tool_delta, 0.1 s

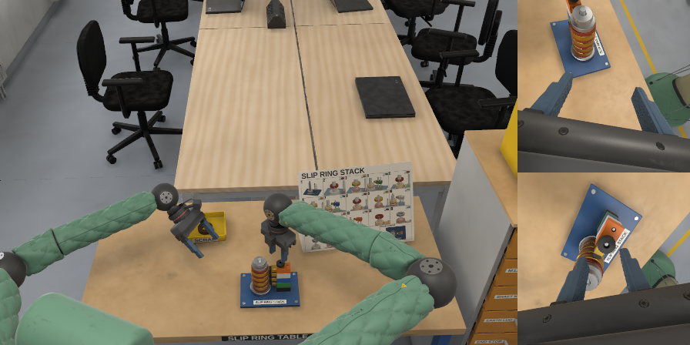R 27 1301 1115, 0 100 0, 68 0 -73, 42. L -201 1277 1137, 61 72 -34, -48 -1 -88, 80. Base. Camera 1490, -2 65 76, 100 3 0

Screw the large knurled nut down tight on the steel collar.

R504504520500501494497 L500500500 B500500500
